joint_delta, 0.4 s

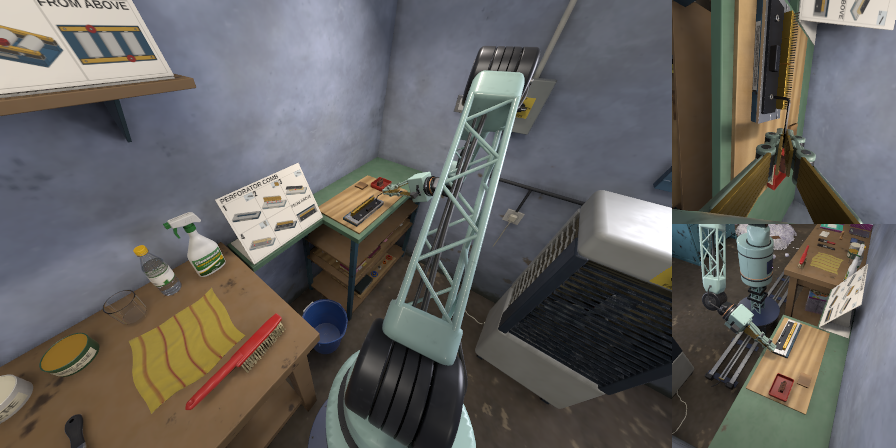R joints 77 56 98 -89 -56 120, 512 -810 946, 87 -6 -49, 49 -3 87, 3. Torso joints 162. Base. Camera 36 147 1600, 50 -57 -65, -75 -66 0

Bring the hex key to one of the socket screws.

R498503511525507483497 B500500500
